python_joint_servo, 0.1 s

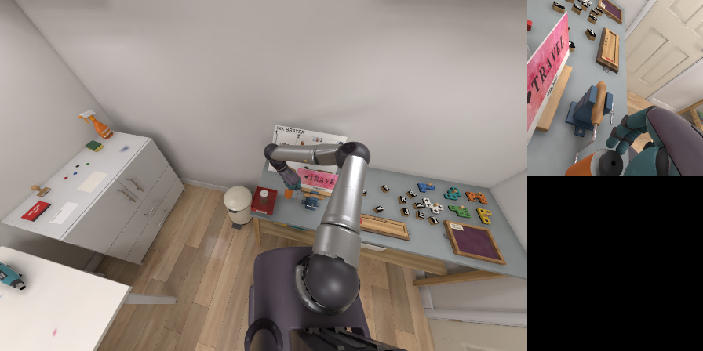R joints 23 84 58 79 100 -97 -5, 528 -3 156, 0 0 -100, -55 -84 0, 34, tips 15 22 125, 24 71 125, 6 71 125, -10 40 66, -21 39 59. Torso joints 884. Camera 17 152 960, 58 -1 -81, -2 -100 0
arm.servo_j([0.396, 1.458, 1.009, 1.377, 1.747, -1.691, -0.093])
arm.gripper.move(0.034)
arm.move_thumb(0.015, 0.022, 0.125)
arm.move_index(0.024, 0.071, 0.125)
arm.move_middle(0.006, 0.071, 0.125)
arm.move_ring(-0.010, 0.040, 0.066)
arm.move_little(-0.021, 0.039, 0.059)
torso.move(0.884)

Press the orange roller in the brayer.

arm.servo_j([0.421, 1.380, 0.955, 1.617, 1.477, -1.542, -0.397])
arm.move_thumb(0.015, 0.023, 0.125)
